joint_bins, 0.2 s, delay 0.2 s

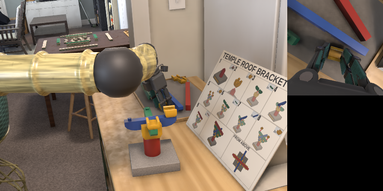R joints 92 34 78 105 74 70 60, 775 -28 34, 28 8 -96, 26 -96 -1, 42. Torso joints 646. Camera 401 -1163 560, 23 90 -38, 96 -28 -7

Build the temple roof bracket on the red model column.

128 128 128 128 128 128 128 58 128
